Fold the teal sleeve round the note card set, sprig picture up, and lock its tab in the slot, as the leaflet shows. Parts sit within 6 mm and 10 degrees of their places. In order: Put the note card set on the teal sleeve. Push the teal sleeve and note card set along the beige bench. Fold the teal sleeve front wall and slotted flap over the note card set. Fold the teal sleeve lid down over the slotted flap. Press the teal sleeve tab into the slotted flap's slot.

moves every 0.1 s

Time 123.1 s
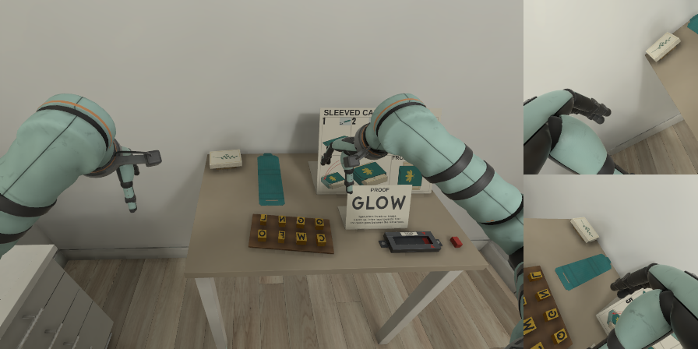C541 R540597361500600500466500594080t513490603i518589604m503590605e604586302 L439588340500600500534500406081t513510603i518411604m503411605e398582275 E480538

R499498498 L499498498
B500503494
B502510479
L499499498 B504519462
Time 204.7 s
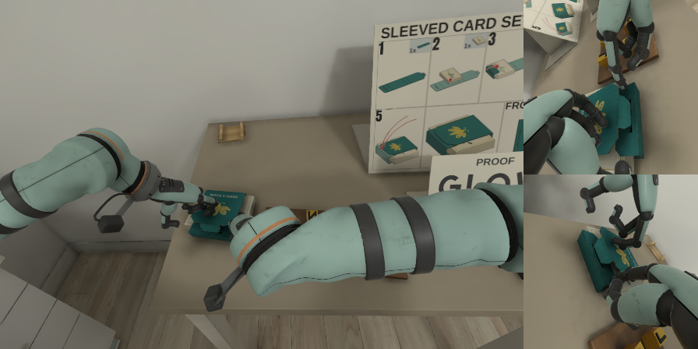C545 R481606309497600505461494592000t528566580i524593602m505534554e565553278 L454602324492600496409491460028t513489590i513433592m505463562e374568280 E522530

R500500497
hold
hold
hold
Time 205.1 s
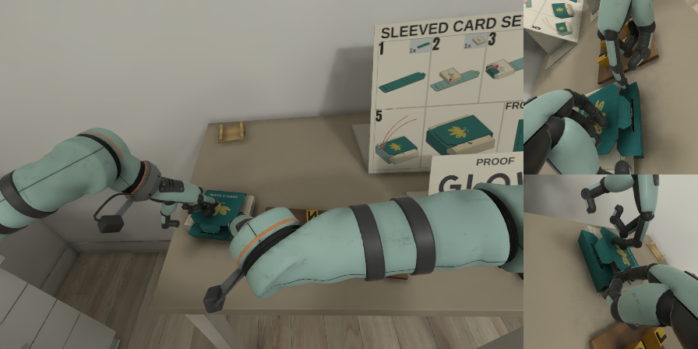C545 R481606309497600505461494592000t528566580i524592602m505534554e565553278 L454602324492600496409491460028t513489590i513433592m505463562e374568280 E522530

hold
R501500499 L500499498
L500500498
Ri500498500 L500501498
R500500500
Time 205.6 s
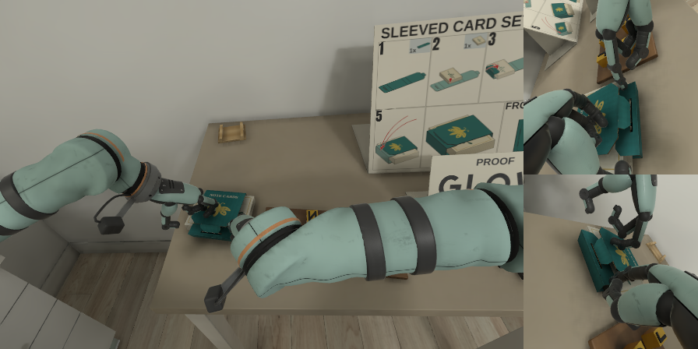C545 R481606309497600505461494592000t528566580i525592602m505534554e565553278 L454603323492600496409491460028t513489590i513433592m505463562e374568280 E522530

L500500498
Ri500498501 L500500498i500500499
R501500499i499497501 L500500498
hold
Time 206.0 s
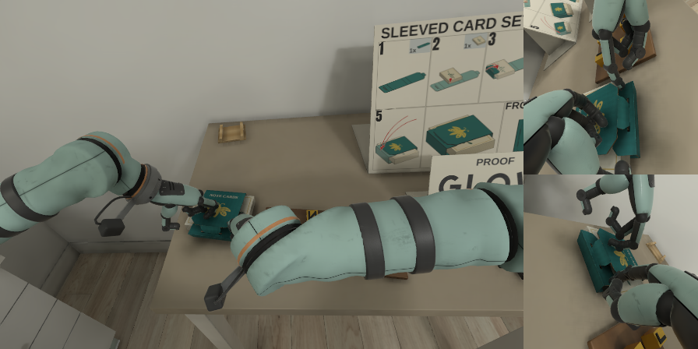C545 R481606309497600505461494592000t528566580i525591602m505534554e565553278 L454603323492600496409491460028t513489590i513433591m505463562e374569279 E522530

Ri499498501 L501500499
Ri499499501
Ri499500501 Li500500501
L500498499
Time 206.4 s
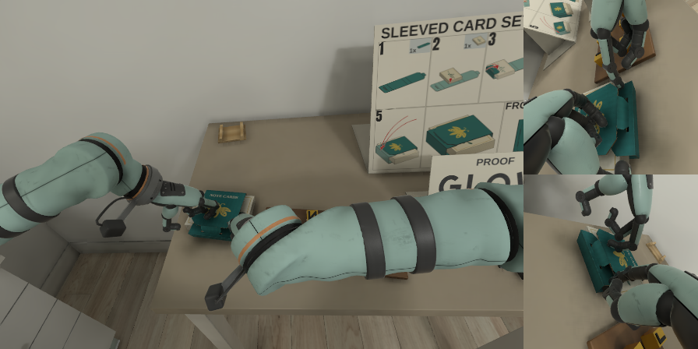C545 R481606309497600505461494592000t528566580i525591602m505534554e565553278 L454604323492600496409491460028t513489590i513433591m505463562e374569279 E522530

hold
R501500500i499499500 L500499499
R501500501i499500500 L500500499
R501500502 L500500500
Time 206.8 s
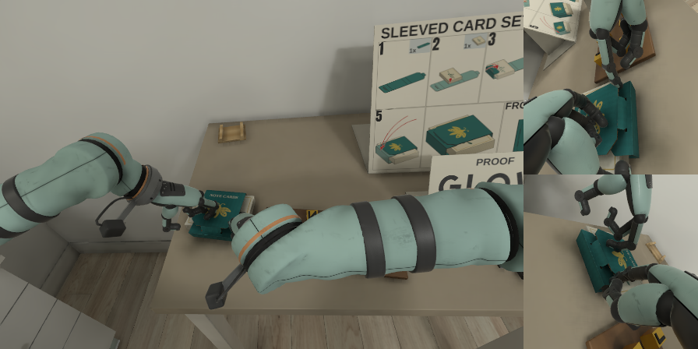C545 R481606310497600505461494592000t528566580i524592602m505534554e565553278 L454604323492600496409491460028t513489590i513433592m505463562e374569279 E522530

R501500502i499500500
R501500503 L501500501
R501500503
R502500502i499501499 L500500500i500499500
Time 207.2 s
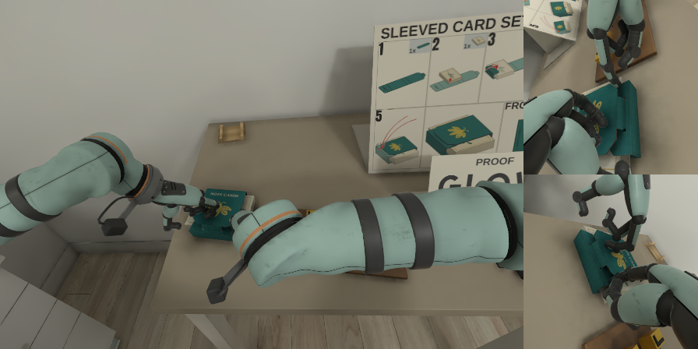C545 R481606311497600505461494592000t528566580i524590603m505534554e565554278 L454604324492600496409491460028t513489590i513433591m505463562e374569280 E522530

R502501501i499502499 L500500500
hold
hold
hold
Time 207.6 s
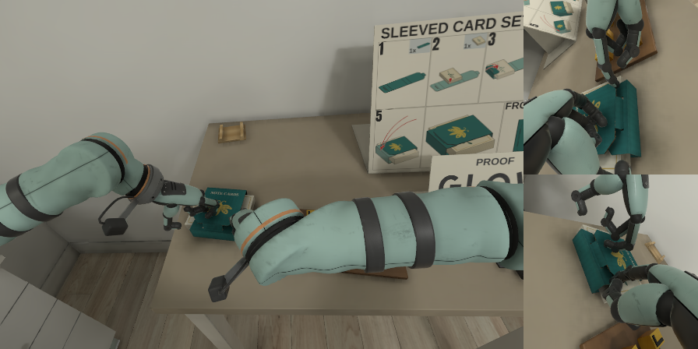C545 R481606311497600505461494592000t528566580i524592602m505534554e566554278 L454604324492600496409491460029t513489590i513432591m505463562e374569280 E522530

hold
hold
R501501499502500502500 Li500501500
R501503499504500505500
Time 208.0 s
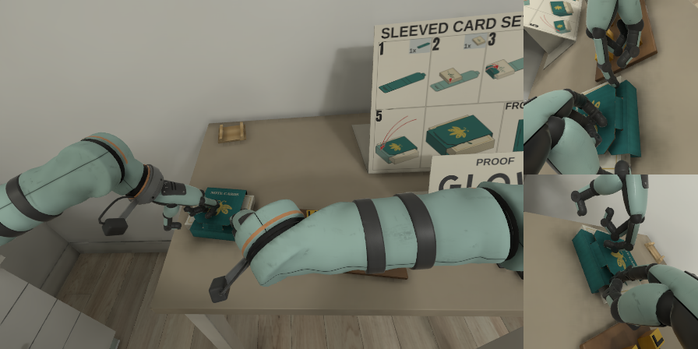C545 R481606311496600507461492592000t528566580i524592602m505534554e567555278 L454604324492600496409491460029t513489590i513432591m505463562e374569280 E522530

R502504498505501507500
R502505498506501508500
R502506498507500509500 L500498498i500500501
R501506498507500509500i499500500
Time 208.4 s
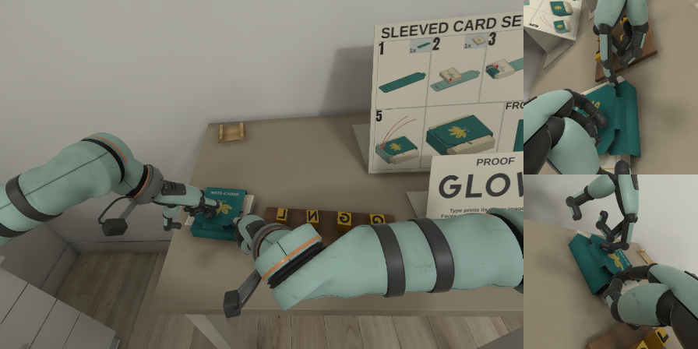C545 R481608311484597516463479590000t528566580i524593601m505534554e572562275 L454604324492600496409491460028t513489590i513433591m505463562e374569280 E522530

R501505499506500508500 L500499498
R501504499505500506500i499499501
hold
Ri499498501
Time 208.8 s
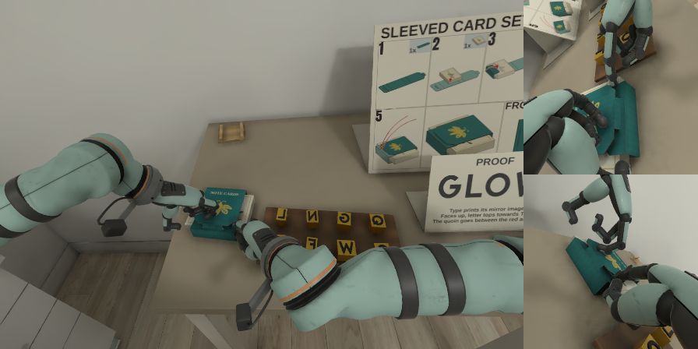C545 R481610311475594523465469588000t528566580i524594601m505534554e575569273 L454604324492600496409491460028t513489590i513432592m505463562e374569279 E522530

R500500499500501501500
Ri499497501 Li500500499
hold
Ri499497502
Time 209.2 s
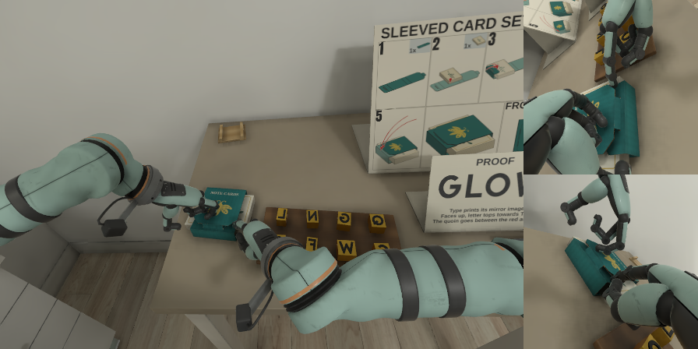C545 R481610312474594524466468588000t528566580i524594601m505534554e575570273 L454604324492600496409491460028t513489590i513432591m505463562e374569279 E522530

Ri499496502 L501498498
R501500498
R501500497 L500499498
R501500497 L499500497
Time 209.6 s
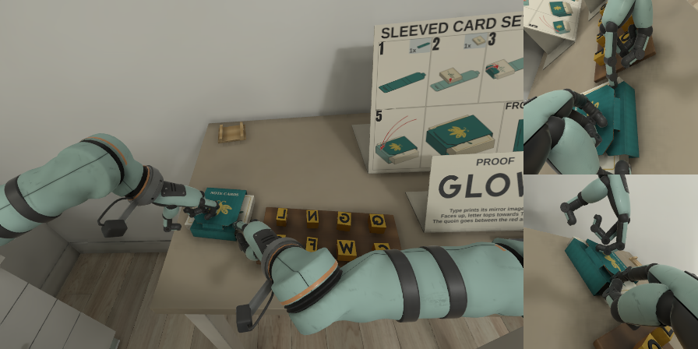C545 R481610311474594524466468588000t528566580i524594602m505534554e575570273 L454604324492600496409491460028t513489590i513432591m505463562e374569279 E522530

R501499497 L500500497
R502499497 L500500498
R503498497i500495501 L500501498i500500501
R503497496 L500501498
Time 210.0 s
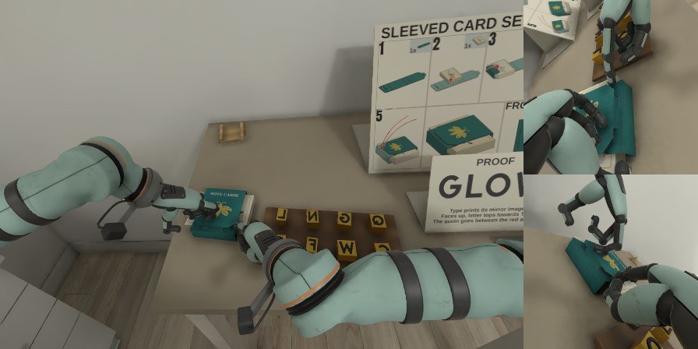C545 R482610311474594523466469588000t528566580i524594602m505534554e576570272 L454605323492600496409491460028t513489590i513432591m505463562e374570279 E522530

R504495496e503493501 L501501498
R505492495i500501500
R505491495i500502499 L500500499
R504491495i500503499 Li500499500
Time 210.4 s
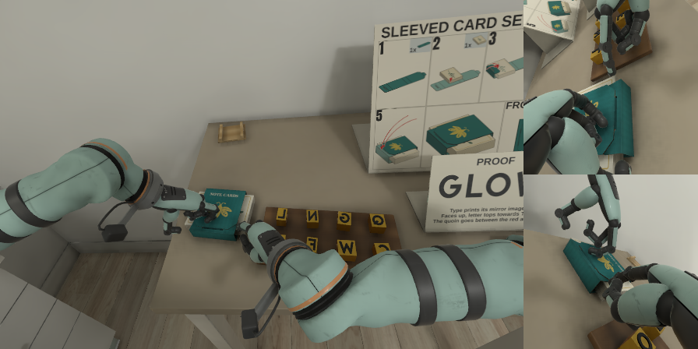C545 R484607309475594523466469589000t528566580i524591602m505534554e577567272 L454606323492600496409491460028t513489590i513433591m505463562e374570278 E522530

R502494496
R501497498i500501500
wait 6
Li499499501
hold
hold
L500497499i499498501
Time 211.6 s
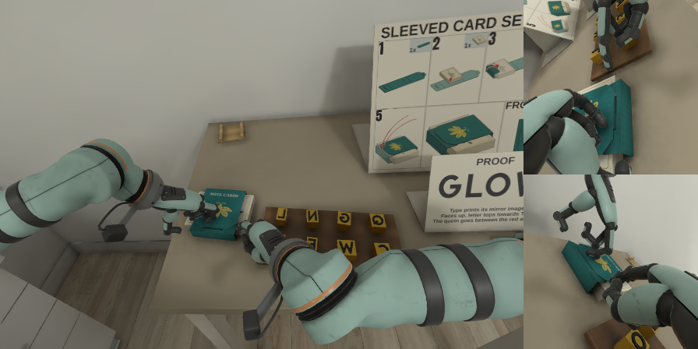C545 R484606308475594523466469589000t528566580i524592602m505534554e578567272 L454606323492600496409492460028t513489590i513433591m505463562e374570278 E522530

L500495499
L500493499i500499501
L500493499i500501500
L500495498
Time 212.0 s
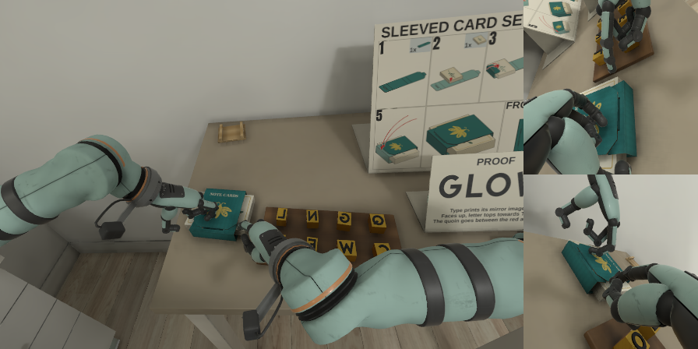C545 R484606308475594523466469589000t528566580i524592602m505534554e578566272 L453604323492600496409491460029t513489590i513431592m505463562e374569278 E522530

Li500501499
L500498499
hold
R500498498 L500497499
R501495494 L499492499e500499501
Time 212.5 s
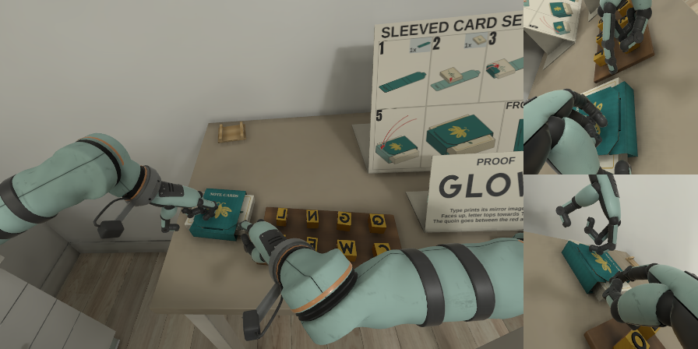C545 R484606308475594523466469589000t528566580i524592602m505534554e578566272 L453604323492600496409491460028t513489590i513432591m505463562e373568279 E522530

R501490490 L497486499t500503501i500497501e500496501
R501483487 L493477500t501508507i500492508e497488499
R501476485 L490470501t501511511i500487513e496483498
R502474484 L488468501t499515512i500487512e497483498
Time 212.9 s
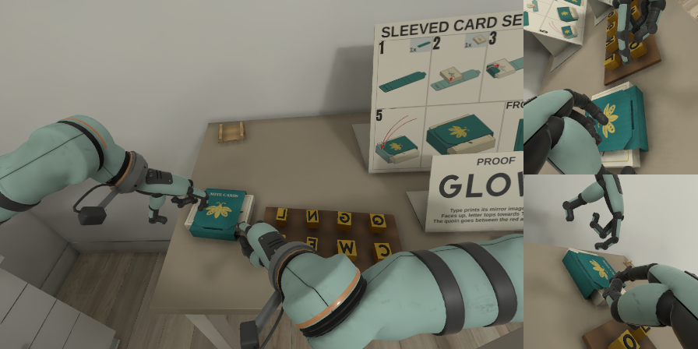C545 R484601304475594523466469589000t528566580i524592602m505534554e579563273 L451596323492600496409491460036t513494594i513426596m505463562e372563278 E522530

R502475486 L488470501t500514507i501490505
R501480490 L491478501i500495500
R500487494 L495486500i500497499
R501494497 L498493499t500502499
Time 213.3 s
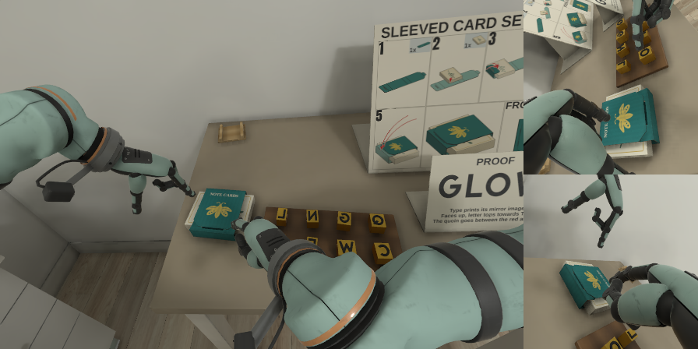C545 R485592299475594523466469589000t528566580i524592602m505534554e579557273 L446585324492600496409491460057t513509604i513415605m505463562e371559277 E522530

R501497498 L499497499
hold
hold
hold
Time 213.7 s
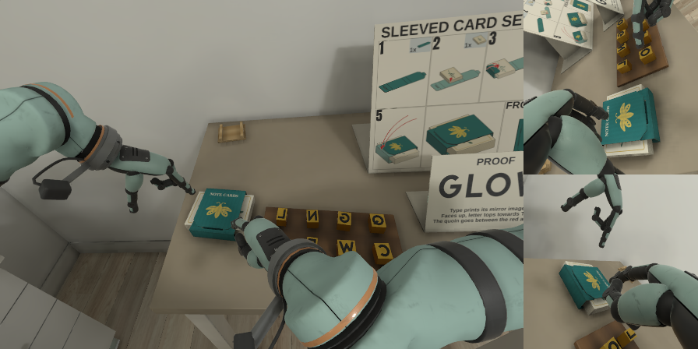C545 R485591299475594523466469589000t528566580i524592602m505534554e579557273 L446585324492600496409491460060t513510603i513412604m505463562e371559276 E522530

hold
hold
hold
hold
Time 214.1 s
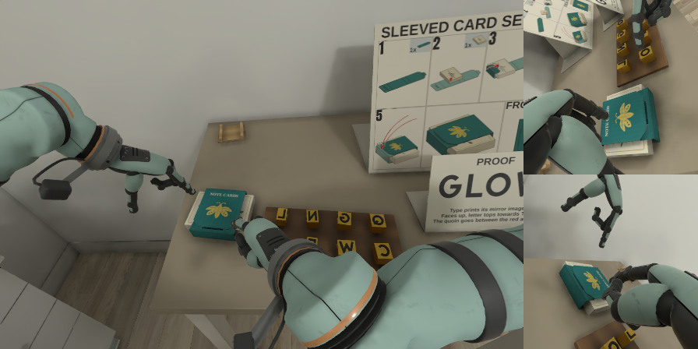C545 R485591299475594523466469589000t528566580i524592602m505534554e579557273 L446585324492600496409491460060t513510603i513412604m505463562e371559277 E522530

hold
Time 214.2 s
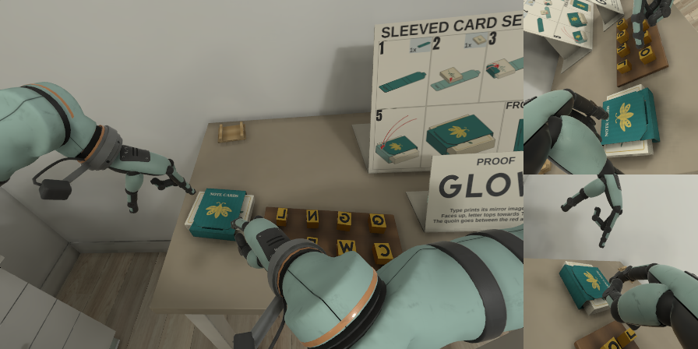C545 R485591299475594523466469589000t528566580i524592602m505534554e579557273 L446585324492600496409491460060t513510603i513412604m505463562e371559277 E522530

hold
hold
hold
hold
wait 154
done
